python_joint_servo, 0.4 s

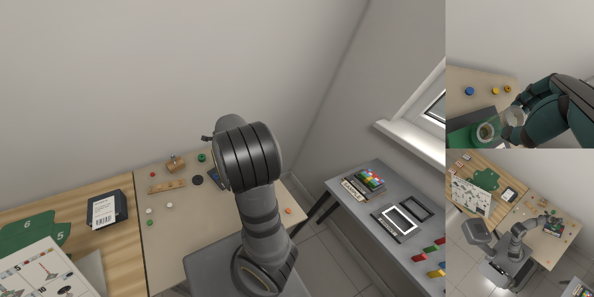R joints -29 16 -40 121 -36 17 70, 487 -111 173, 4 2 -100, 71 -70 1, 24, tips 12 20 104, 18 56 105, 3 56 105. Torso joints 579. Base. Camera 12 126 750, 62 -27 -74, -40 -92 0
arm.servo_j([-0.499, 0.278, -0.696, 2.114, -0.623, 0.302, 1.216])
arm.gripper.move(0.024)
arm.move_thumb(0.012, 0.020, 0.104)
arm.move_index(0.018, 0.056, 0.105)
arm.move_middle(0.003, 0.056, 0.105)
torso.move(0.579)
base.move(0.000, 0.000, 0.000)

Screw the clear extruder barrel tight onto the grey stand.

arm.servo_j([-0.578, 0.612, -0.732, 1.717, -0.340, 0.997, 1.840])
arm.gripper.move(0.009)
arm.move_thumb(0.014, 0.038, 0.099)
arm.move_index(0.017, 0.042, 0.101)
arm.move_middle(0.003, 0.050, 0.103)
